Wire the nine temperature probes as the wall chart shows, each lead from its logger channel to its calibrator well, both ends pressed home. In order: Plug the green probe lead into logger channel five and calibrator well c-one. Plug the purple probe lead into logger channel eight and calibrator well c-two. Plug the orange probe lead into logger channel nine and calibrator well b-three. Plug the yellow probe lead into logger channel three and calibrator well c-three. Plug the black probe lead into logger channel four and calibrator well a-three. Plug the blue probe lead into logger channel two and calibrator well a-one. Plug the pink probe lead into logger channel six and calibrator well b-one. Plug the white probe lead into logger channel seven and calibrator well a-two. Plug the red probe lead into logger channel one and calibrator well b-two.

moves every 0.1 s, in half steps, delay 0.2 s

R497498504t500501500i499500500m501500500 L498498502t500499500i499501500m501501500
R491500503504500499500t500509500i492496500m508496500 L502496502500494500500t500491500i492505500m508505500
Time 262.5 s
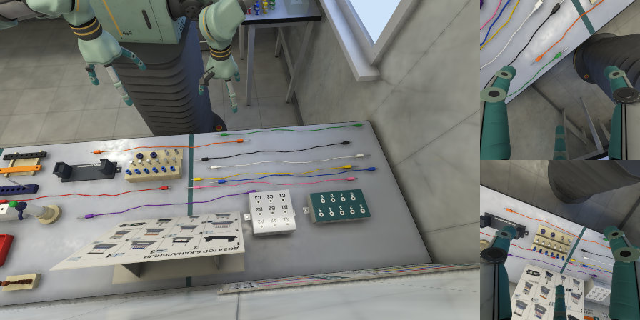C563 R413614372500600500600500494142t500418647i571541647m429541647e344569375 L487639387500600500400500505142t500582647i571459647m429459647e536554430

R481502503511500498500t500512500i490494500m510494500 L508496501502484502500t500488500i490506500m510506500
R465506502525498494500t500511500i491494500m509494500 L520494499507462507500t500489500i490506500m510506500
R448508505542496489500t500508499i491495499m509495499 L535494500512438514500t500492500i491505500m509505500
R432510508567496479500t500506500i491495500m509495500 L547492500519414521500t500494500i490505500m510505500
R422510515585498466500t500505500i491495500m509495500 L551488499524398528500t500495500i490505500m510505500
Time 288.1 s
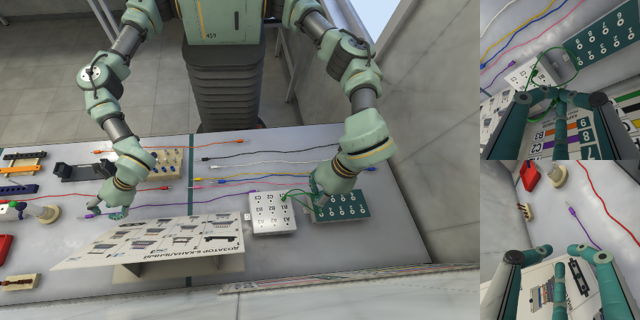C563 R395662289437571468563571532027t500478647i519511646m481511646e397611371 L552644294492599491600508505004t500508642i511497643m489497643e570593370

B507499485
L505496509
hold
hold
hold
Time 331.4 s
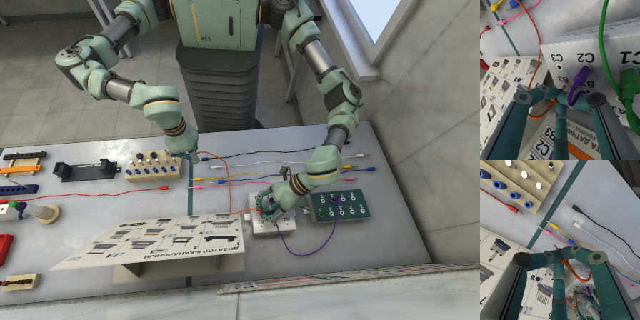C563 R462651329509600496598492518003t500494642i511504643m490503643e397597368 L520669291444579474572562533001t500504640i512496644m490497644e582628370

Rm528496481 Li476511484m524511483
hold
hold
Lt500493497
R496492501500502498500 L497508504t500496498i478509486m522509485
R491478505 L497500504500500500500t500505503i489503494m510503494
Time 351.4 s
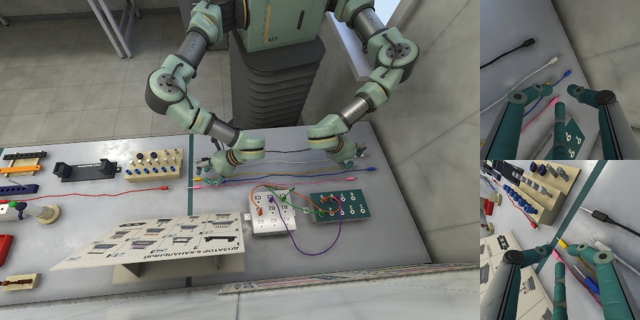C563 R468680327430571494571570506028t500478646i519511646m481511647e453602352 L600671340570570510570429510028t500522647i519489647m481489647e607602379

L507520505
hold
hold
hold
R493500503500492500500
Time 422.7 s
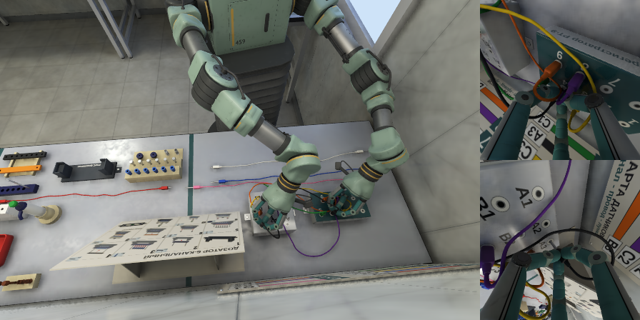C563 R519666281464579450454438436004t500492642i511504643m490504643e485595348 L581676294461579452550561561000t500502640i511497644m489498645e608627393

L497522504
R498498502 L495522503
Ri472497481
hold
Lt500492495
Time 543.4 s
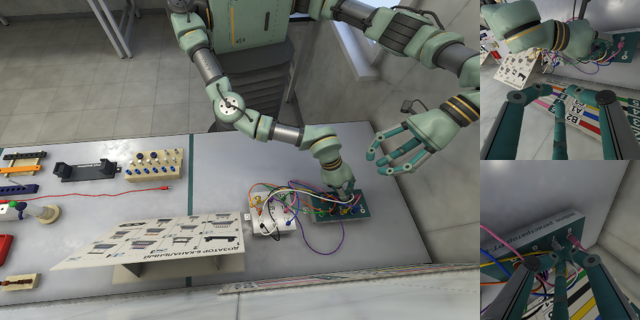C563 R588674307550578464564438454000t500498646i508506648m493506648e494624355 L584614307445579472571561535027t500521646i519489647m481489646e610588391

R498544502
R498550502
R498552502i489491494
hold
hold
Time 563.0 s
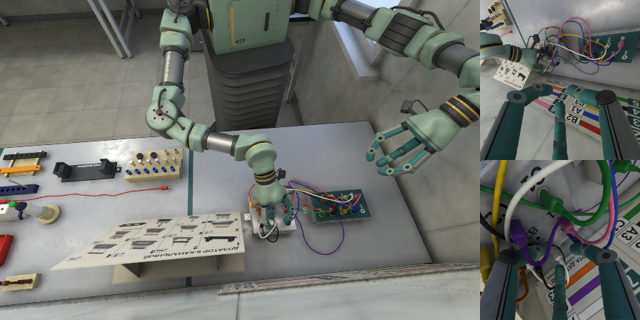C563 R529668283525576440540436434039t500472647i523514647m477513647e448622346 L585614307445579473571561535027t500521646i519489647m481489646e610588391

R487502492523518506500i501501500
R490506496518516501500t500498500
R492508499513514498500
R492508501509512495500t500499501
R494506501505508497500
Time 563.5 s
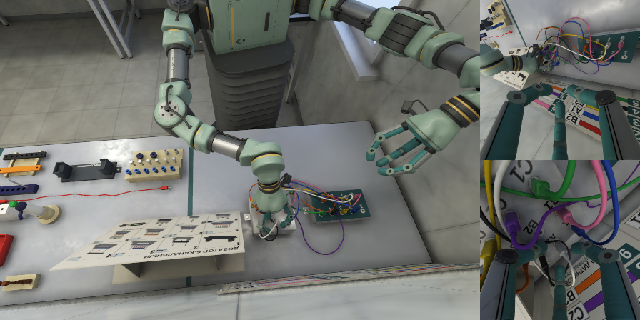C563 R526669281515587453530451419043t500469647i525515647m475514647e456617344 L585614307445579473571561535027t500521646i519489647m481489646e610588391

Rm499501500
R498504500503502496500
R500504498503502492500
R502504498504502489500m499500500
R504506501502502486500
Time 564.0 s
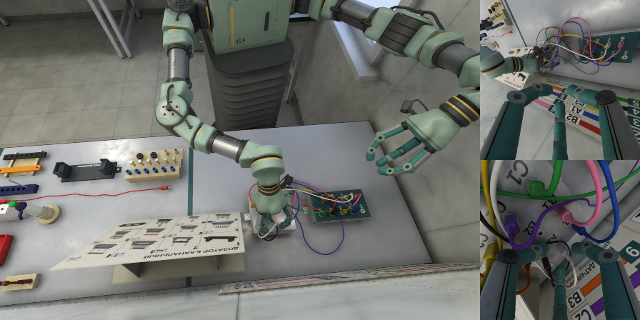C563 R526669281515589456525453415042t500471647i525515647m475515646e457617344 L584614307445579473571561535027t500521646i519489647m481489646e610588391

R506506501502502488500
R508504503502500490500
R510504502501500492500m499499500
R511504504501500492500
hold
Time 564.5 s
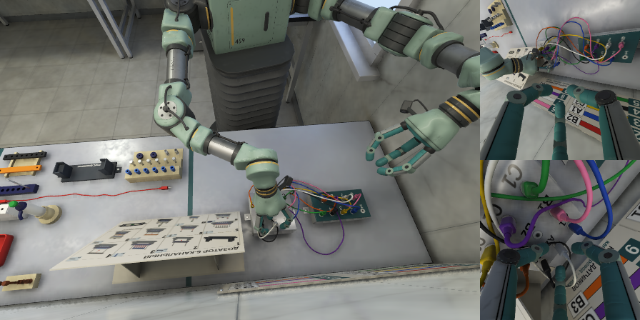C563 R527669281521588458520454413042t500472646i525515647m475515646e455618345 L584614307445579473571561535027t500521646i519489647m481489646e609588390

hold
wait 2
R499498504t500495502
R498490502500500500500t500494502i501500500
R498482502501500504500t500493502m499500501
R498478500503498509500t500492501i502501500m498501501
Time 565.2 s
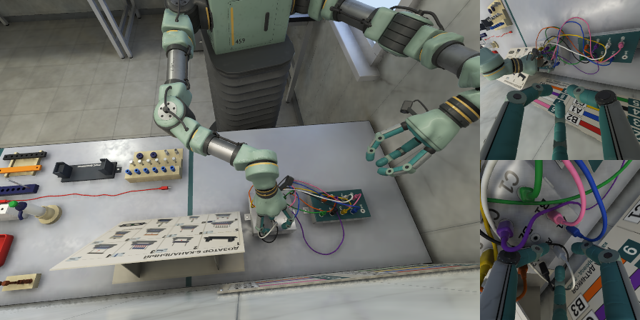C563 R528669281523588459519455413042t500472647i525515647m474515646e455619345 L584614307445579473571561535027t500521646i519489647m481489646e610588391

R496480497504496513500t500495500
R494484497505496517500t500501499i502501500m499501500
R490492496505496517500t500504499
R490498498505498515500t500504499
hold
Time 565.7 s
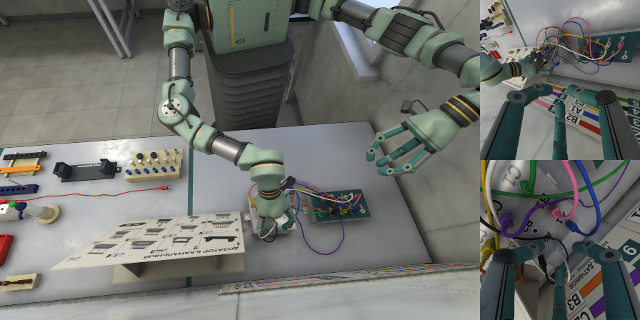C563 R527666280516591462524459412049t500465648i527516647m473515647e459615344 L584614307445579473571561535027t500521646i519489647m481489646e610588391

hold
hold
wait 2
R498496500
R500498500
hold
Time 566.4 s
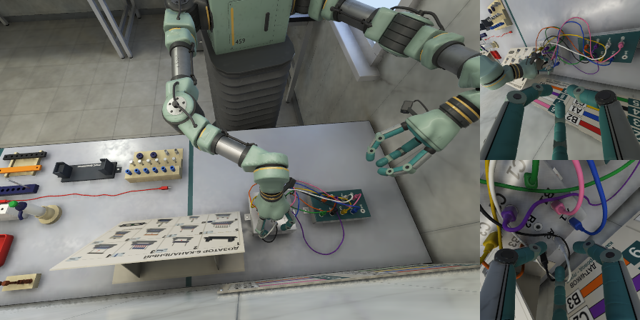C563 R526667280511593464527462411048t500468647i528516647m473515647e463614344 L584614307445579473571561535027t500521646i519489647m481489646e610588391

hold
hold
R496504501t500501500i499500500
R496512499
R496514499500500498500
R498512502
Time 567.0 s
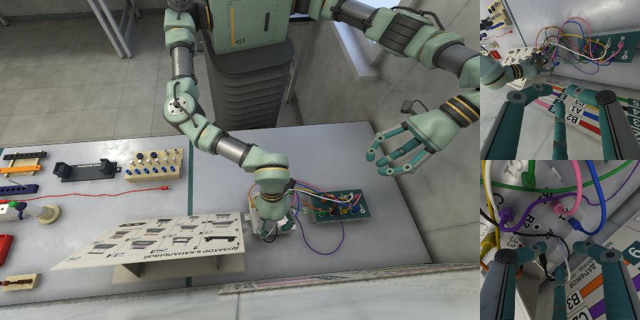C563 R526667279511593464527462411047t500468647i528516647m473515647e463614344 L584614307445579473571561535027t500521646i519489647m481489646e610588391

R497508504501502496500
R497506504501502494500m501500499
R499500504499502492500
R503500505497502491500
R505500505495502491500t500499500
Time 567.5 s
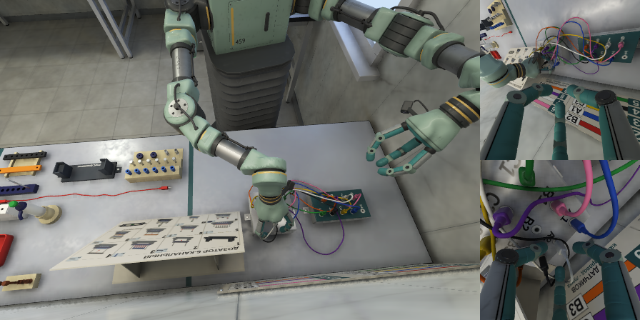C563 R526670279513593464526462411046t500469647i527516647m473515647e463616344 L584614307445579473571561535027t500521646i519489647m481489646e610588391

R507498505495502491500t500501500i499499500
R507498507495500491500t500500501
R507498507493500491500t500499500
R507500509493502491500t500504499i493496498m506496499
R507500509495502491500t500499500i499499500m501499500
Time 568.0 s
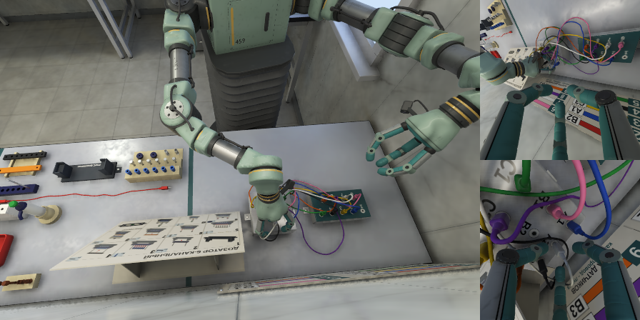C563 R527670279518591462522459412044t500471646i526515647m474516646e460617344 L584614307445579473571561535027t500521646i519489647m481489646e610588391

R505498507t500499501
R501496504499500496500t500497501
Rt500497501
Rt500497501
hold
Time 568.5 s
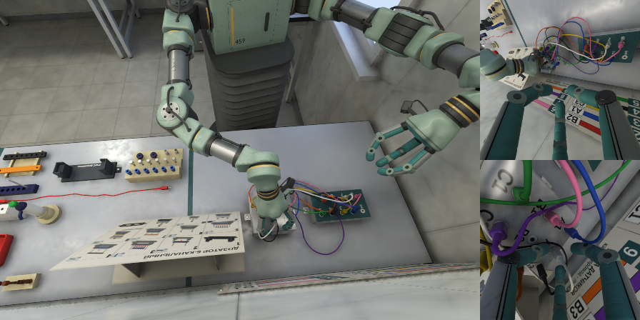C563 R529670280523588459519455413040t500473646i524514646m475514646e457619345 L584614307445579473571561535027t500521646i519489647m481489646e610588391

R499498504498498500500t500499501i499500500m502499501
R499500508489492494500t500507498i490495496m509495497
R498500512482486489500t500515494i480489490m519489491
R498498514475484492500t500523489i471483483m528484483
R500494512476486498500i478487487m522487487e471514505
R502496513475488504500t500489506i512508507m489506507e483508503
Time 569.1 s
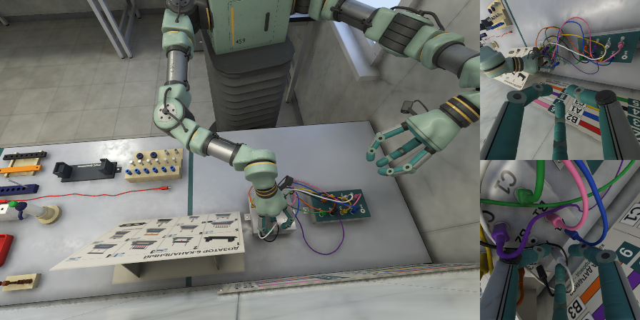C563 R529670281527585456521450416025t500479644i517510643m483510644e453621345 L585614307445579473571561535027t500521646i519489647m481489646e610588391

R504494513477488506500t500484508i515511508m487508507
Rt500482508i517513508m486509507
R499496506491496503500t500492502i507505502m493505502
R499500504i501501500m500500499
Rt500494501
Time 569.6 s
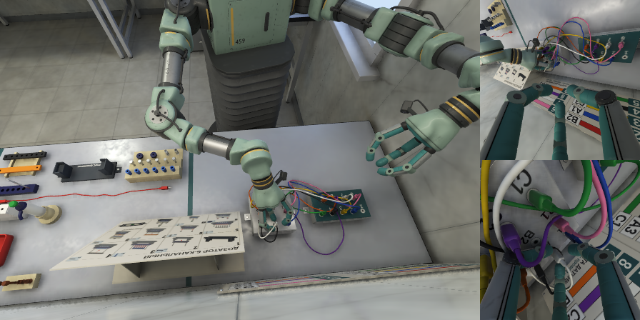C563 R529669282531577444530436429033t500477646i522513647m478513647e447623346 L584614307445579473571561535027t500521646i519489647m481489646e610588391

R500502502502500500500t500494502m503498499
Rt500494502i499499499
hold
R500498502500500500500t500493502i499499499
Ri499499500
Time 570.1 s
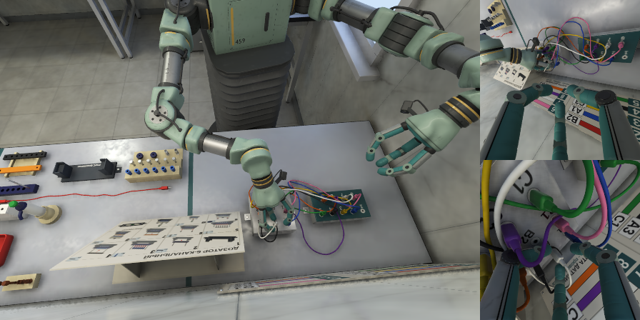C563 R529669282531576443530435430035t500476646i523514647m478513647e447623346 L584614307445579473571561535027t500521646i519489647m481489646e610588391

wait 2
Rt500494502
Rt500493502m499500500
R497494504i501501500
R497488504t500492502i502502500m498501500
R498482502505506505500t500491502i504503500m498502500
R498478498510514510500i502501500m499501500
R495478495518522515500t500492500i504502500m497502500
R487482494521526520500t500501499i502501500m498501500
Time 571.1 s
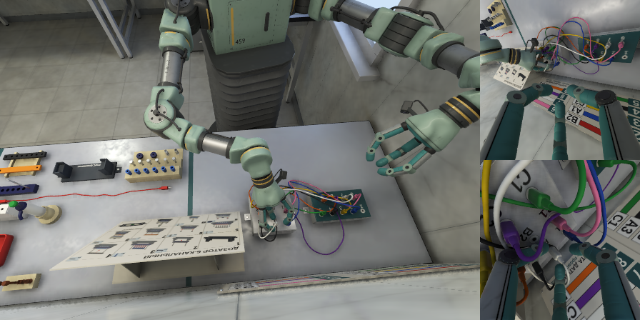C563 R529667282531577444530436429039t500470648i523513646m477513647e447622346 L584614307445579473571561535027t500521646i519489647m481489646e610588391

R481490495525528521500t500501498i504503500m495503500
R476498496523528520500t500503499i503502500
R478504500519524518500
R484508501512516512500
R489506502507508507500
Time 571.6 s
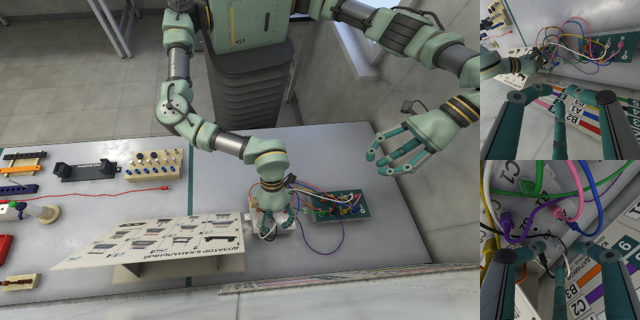C563 R526665281509588453523452415048t500467647i527516647m473516647e459615344 L585614307445579473571561535027t500521646i519489647m481489646e610588391

hold
hold
R497496504
Rm498500500
hold
R498502502502500498500
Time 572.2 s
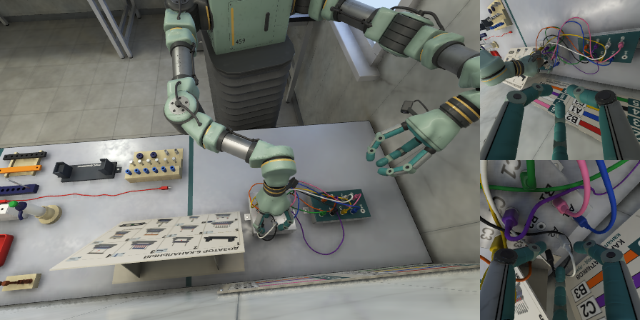C563 R524667281501591458520459411049t500467647i528516647m472517646e464613344 L584614307445579473571561535027t500521646i519489647m481489646e610588391

R498508502504500499500
R498514502508498499500
R500516502508496499500
R502512502507496495500
R506506503504494489500
R507500505501492482500
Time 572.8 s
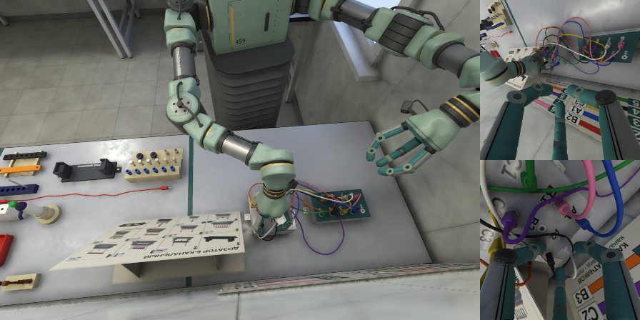C563 R524669281501592461520462410050t500467647i528516647m472517646e465614344 L584614307445579473571561535027t500521646i519489647m481489646e610588391

R509498508500490478500
R508498510498490475500t500498500m499499501
R507498509498490475500
R506498513496488477500
R505498515492484478500m501499500
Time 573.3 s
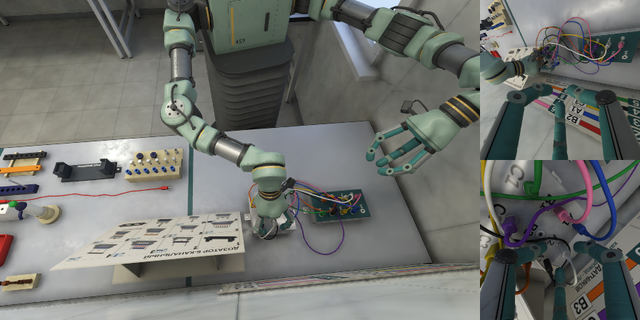C563 R526670281515592463521461410050t500468646i528517647m470517647e460617344 L584614307445579473571561535027t500521646i519489647m481489646e610588391

R505496515491486482500t500497501
R502498511m502499499
Rt500496501m503499499
hold
Rm503498499
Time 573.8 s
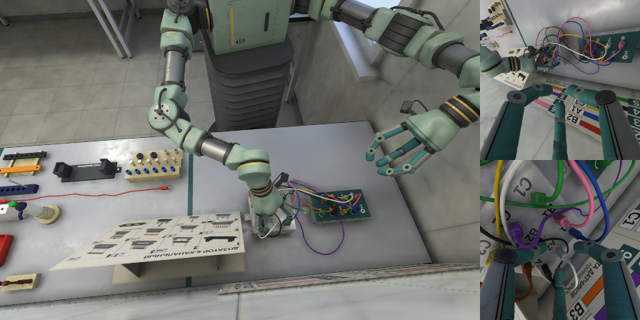C563 R527669283531587461523454414051t500468646i528517647m469517647e450621345 L584614307445579473571561535027t500521646i519489647m481489646e610588391

hold
R505500509495494503500m503498499
R508500514490486508500t500496501
R511498516486478512500m503498500
R513498517483476513500
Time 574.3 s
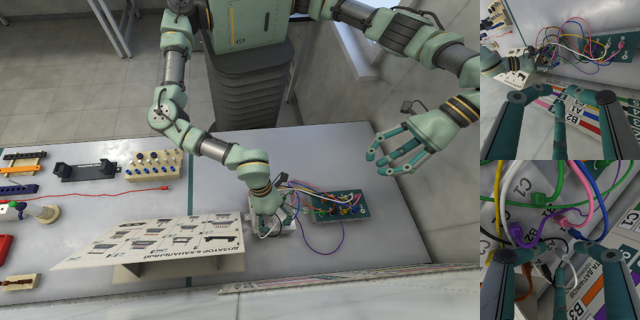C563 R528669283531587461524453415050t500468646i528517647m471517646e450621345 L584614307445579473571561535027t500521646i519489647m481489646e610588391

R512498514483476515500
R510500512485480518500m499500500
R508500510486484520500m498501500
R508500510488486520500
R505500507491488515500
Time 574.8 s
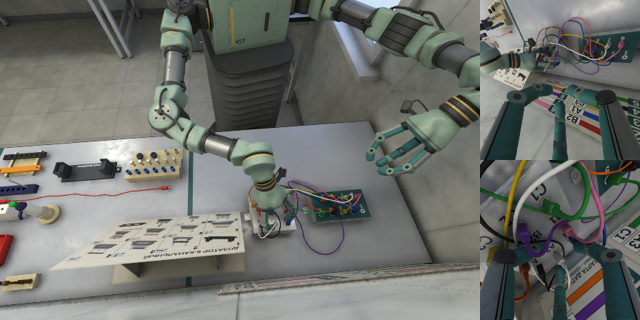C563 R530669285529585457541448425048t500467646i528517646m474515646e451621345 L584614307445579473571561535027t500521646i519489647m481489646e610588391

hold
R499500504498498502500
R499500504
hold
Rt500496501
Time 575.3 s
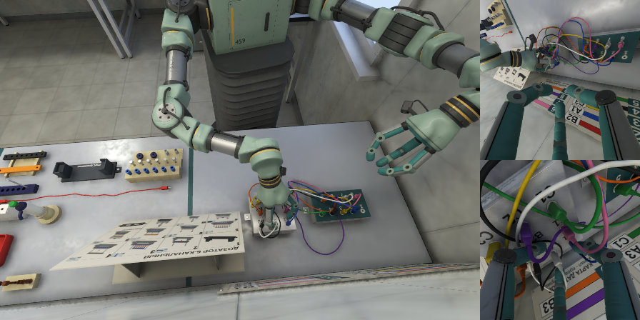C563 R531669286524585453553448433050t500467646i528516646m471516646e453620345 L584614307445579473571561535027t500521646i519489647m481489646e610588391

hold
Rt500496502m501500500
R499500504506500501500
R499502504514500502500m502500500
R499506504520500501500
R499510504522500502500
R499512506522500502500
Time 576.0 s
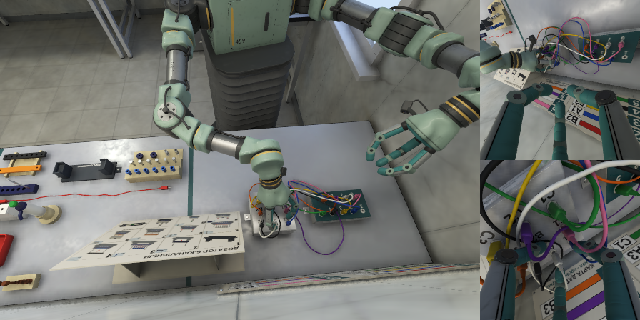C563 R531669286523587457553452430050t500467647i528516646m471517646e454620345 L584614307445579473571561535027t500521646i519489647m481489646e610588391

R499512506522498502500t500495501m502498500
R501510508516498499500t500493501
Rm503498500
Rt500490501
Rt500490502m504497499
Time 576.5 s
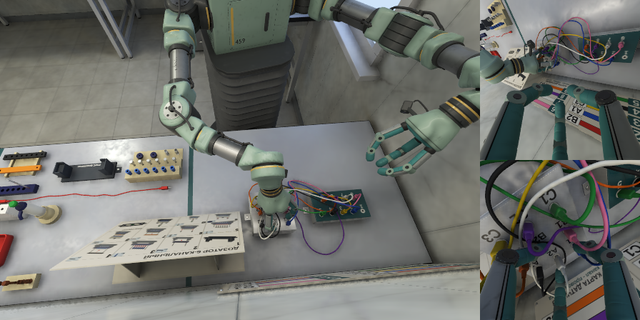C563 R530670286522593470554463424049t500471646i528516646m470518647e459618345 L584614307445579473571561535027t500521646i519489647m481489646e610588391

Rt500489502m505497499
R501506506
R501502504494500499500t500489502
R500498500484500499500t500492502i499499500
R498496500472500499500t500500501i496497499m508496498
R496498499464500498500t500510498i487493496m516492495e467514502
R497500504466500496500t500517495i481489492m522489491
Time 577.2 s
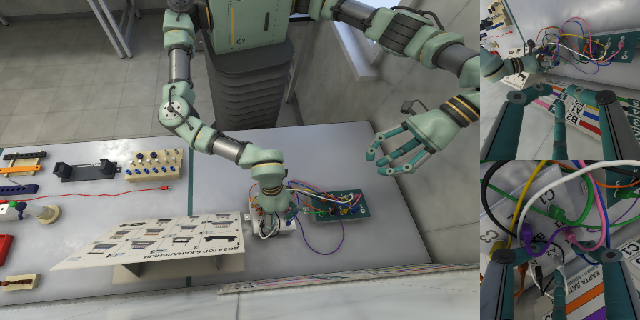C563 R531670286523591466553459426051t500467646i528516646m469516647e458618345 L584614307445579473571561535027t500521646i519489647m481489646e610588391

R503500509474500498500t500522492i475485487m529485485
R507498515t500495502i508504503m499502500
R513498520496498499500t500488505m495507503
R513498518502498498500m493509504
R508498512t500493502i511506504m498507502
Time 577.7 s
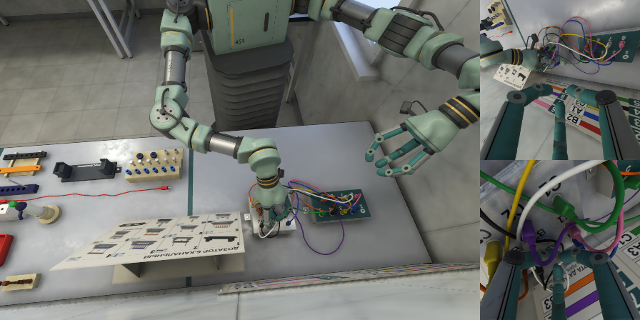C563 R530670285523583449552445435022t500481643i512506641m477509645e452620345 L584614306445579473571561535027t500521646i519489647m481489646e610588391

Rt500494502i506504502m501506501
Rt500494502i504503502m504505500
Rt500493502i503502500m505504499
Rt500493502i499499500m506502499
Rt500493502i498498499m507500498
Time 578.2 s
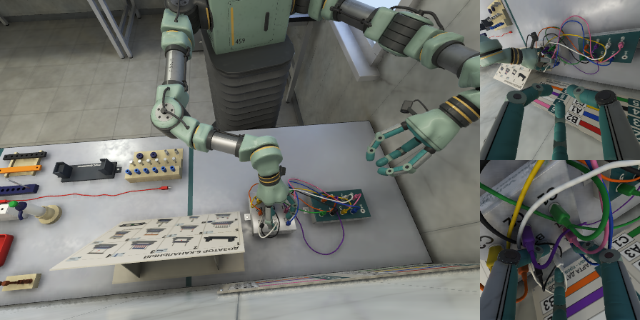C563 R531670286523583450552446435046t500473646i528516648m469517648e452620345 L584614307445579473571561535027t500521646i519489647m481489646e610588391

Rt500492502m506498498
Rm506497498
Rt500492502m505496499
R503504509504498501500t500492502
R506506511508496499500t500492502m504495499
R508508514512494500500m504494499
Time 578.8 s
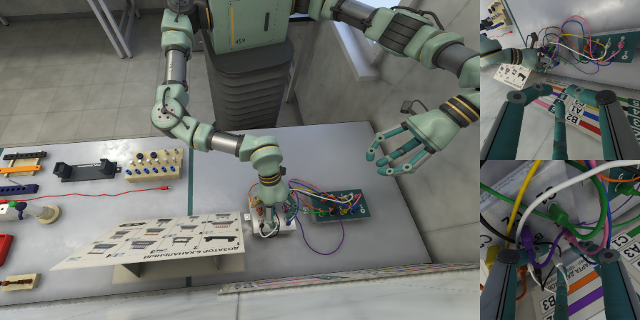C563 R531669286523583449553445435044t500472646i526515647m474519647e453620345 L584614307445579473571561535027t500521646i519489647m481489646e610588391

R507512515514494500500t500492502
R507518517516494501500t500492502m505493498
R505522515518496501500m506491498
R506524513520498501500m508489497
R506526513522500502500m509488497
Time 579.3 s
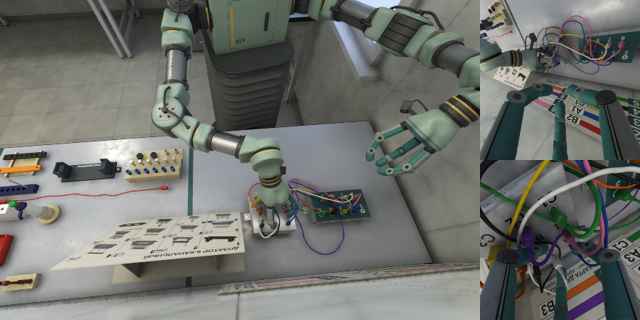C563 R531669287524586455555449433047t500471646i526515647m472520647e454619345 L584614307445579473571561535027t500521646i519489647m481489646e610588391

R507526515520500501500t500491503m510487497
R507522515t500489504m510486497
Rm510485496
Rt500487504m511484496
Rt500486504m511483495
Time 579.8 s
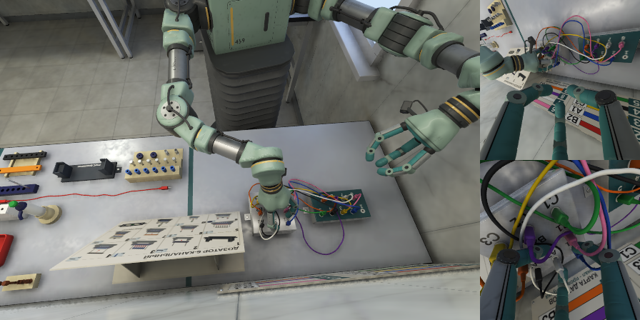C563 R531671287523591466556459428045t500474645i526515647m473522647e458618344 L584614307445579473571561535027t500521646i519489647m481489646e609588390

Rm511482495
R507518515t500485504m512481494
R504510511498500498500t500484504m512480494
R503504505492498497500t500482504i501501500m510481494
R501500496487496496500t500482504m510480494
R497498495482496497500t500480503i503502500m508482493
R492498497476502496500m508485493
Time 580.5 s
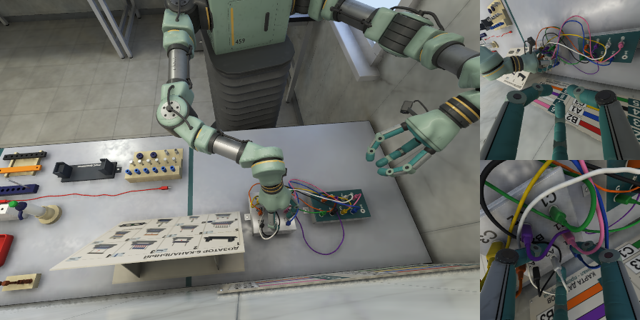C563 R532670286524590465557457430046t500469646i526515647m472517648e458617344 L584614307445579473571561535027t500521646i519489647m481489646e610588391

R489502502472508497500
R491504507472512497500t500490501m505491495
R490506508476510498500t500492501m504492496
R492508511t500494501m505493496
R494510513494504499500t500495501m505493496
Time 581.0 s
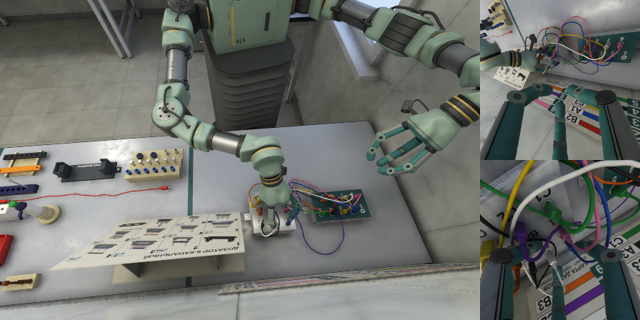C563 R532668285525583449554445437052t500461647i529517647m472511646e454619345 L585614307445579472571561535027t500521646i519489647m481489646e610588391

R497510516502502500500t500496501m505494496
R500510514504500501500t500496501m505494497
R500508514t500495501m506495497
Rt500494501m507500499
Rt500494501m506502500
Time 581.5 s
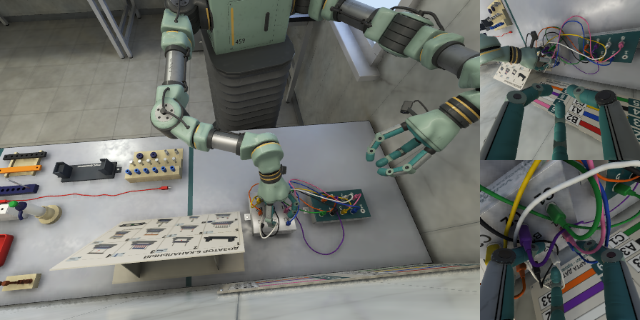C563 R531668286524581447553443437050t500465647i529517647m470508644e452621345 L584614307445579473571561535027t500521646i519489647m481489646e610588391

Rt500494501m505504500
Rm505505501
R503504507506498499500m504506501
R503506507514496500500m504507501
R503510507518496501500t500500501i496498499m505505500
R503514505516496501500t500505499i492495497m509502499
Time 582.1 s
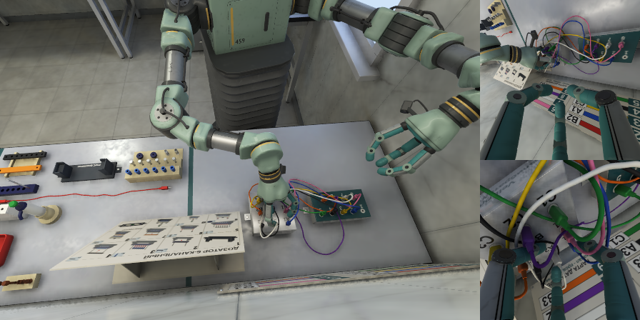C563 R531668287524581447553443437049t500467646i529517647m471510645e452621345 L584614307445579473571561535027t500521646i519489647m481489646e610588391

R504518503514498500500
R506520501516498501500t500505498
R508520503518498501500t500503499m509497499
Rt500497501i507504503m501502502
Rt500494502
